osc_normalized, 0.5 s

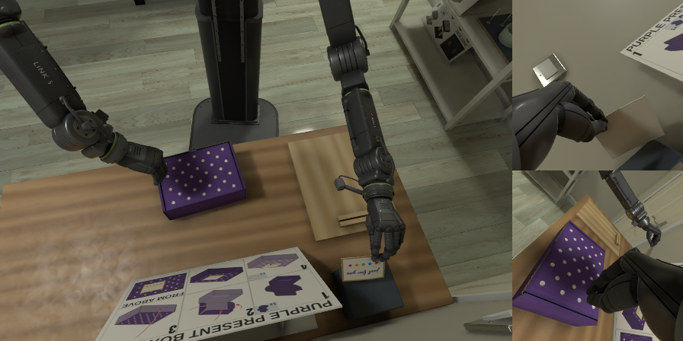R 535 -134 943, 13 4 -99, -7 100 4, 0, tips 12 34 104, 18 42 105, 4 41 105, -10 42 102, -23 44 92. L 720 354 965, 84 -2 -55, -55 2 -84, 0, tips 13 -37 103, 17 -44 106, 1 -44 106, -10 -37 101, -23 -40 92. Base. Camera 839 91 1636, -41 1 -91, -2 100 2

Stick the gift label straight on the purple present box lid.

[0.003, -0.001, -0.002, 0.000, 0.000, 0.000, 0.99, 0.000, 0.000, 0.000, 0.000, 0.000, 0.000, 0.000, 0.000, 0.000, 0.000, 0.000, 0.000, 0.000, 0.000, 0.000, -0.198, -0.100, 0.005, -0.028, -0.015, 0.026, 1.00, -0.013, 0.050, 0.027, 0.005, -0.018, 0.005, 0.000, -0.011, 0.006, 0.000, 0.000, 0.000, 0.000, 0.000, 0.000, 0.000, 0.000, 0.000]
